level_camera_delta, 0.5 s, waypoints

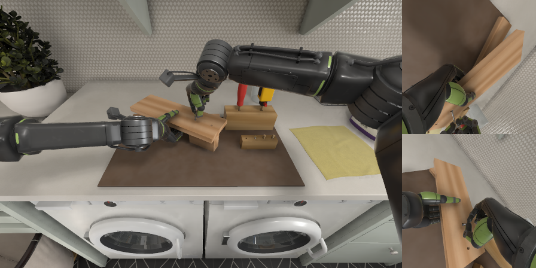R -16 313 453, 2 100 1, -34 0 94, 0, tips 17 35 106, 19 52 107, 6 44 70, -10 41 62, -22 39 57. L -91 344 483, 44 -2 90, 18 -98 -11, 12, tips 14 -32 124, 20 -61 125, 4 -58 124, -13 -55 122, -27 -56 109. Base. Head 0 41. Camera 437, 0 66 75, 100 0 0

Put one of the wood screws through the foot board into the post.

R501504500500500500501t500501499i500499500m500500501r500499500l500500500 L500499500500500500488t499476491i500523490m501505498r500503499l500500500 B500500500 E499500
